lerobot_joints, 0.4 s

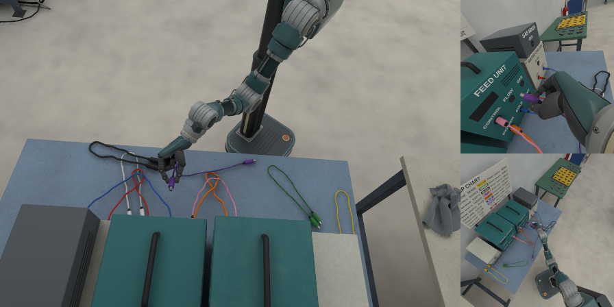R joints -8 30 94 95 4 -66 67, 52 -818 234, 52 -57 -63, -74 -67 -1, 4, tips 18 33 124, 16 59 125, 7 45 63, -10 44 56, -22 42 51. Torso joints 785. Base. Camera 380 -1053 1108, -24 43 -87, 79 61 8
{"j1.pos": -7.8, "j2.pos": 29.8, "j3.pos": 93.6, "j4.pos": 95.0, "j5.pos": 4.5, "j6.pos": -65.7, "j7.pos": 66.9, "grip.pos": 4, "thumb_x.pos": 17.7, "thumb_y.pos": 33.4, "thumb_z.pos": 123.8, "index_x.pos": 15.7, "index_y.pos": 59.3, "index_z.pos": 125.1, "middle_x.pos": 6.9, "middle_y.pos": 44.6, "middle_z.pos": 62.5, "ring_x.pos": -10.0, "ring_y.pos": 43.5, "ring_z.pos": 55.5, "little_x.pos": -21.9, "little_y.pos": 41.7, "little_z.pos": 50.7, "t1.pos": 784.7, "forward.pos": 0.0, "left.pos": 0.0, "turn_left.pos": 0.0}

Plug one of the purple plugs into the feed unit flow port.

{"j1.pos": -4.4, "j2.pos": 36.8, "j3.pos": 85.7, "j4.pos": 78.7, "j5.pos": -8.8, "j6.pos": -66.5, "j7.pos": 72.2, "grip.pos": 0, "thumb_x.pos": 19.3, "thumb_y.pos": 61.4, "thumb_z.pos": 111.8, "index_x.pos": 21.0, "index_y.pos": 31.5, "index_z.pos": 111.6, "middle_x.pos": 6.9, "middle_y.pos": 44.7, "middle_z.pos": 62.6, "ring_x.pos": -10.1, "ring_y.pos": 43.7, "ring_z.pos": 55.2, "little_x.pos": -21.5, "little_y.pos": 41.7, "little_z.pos": 50.7, "t1.pos": 784.7, "forward.pos": -0.1, "left.pos": 0.0, "turn_left.pos": 0.0}
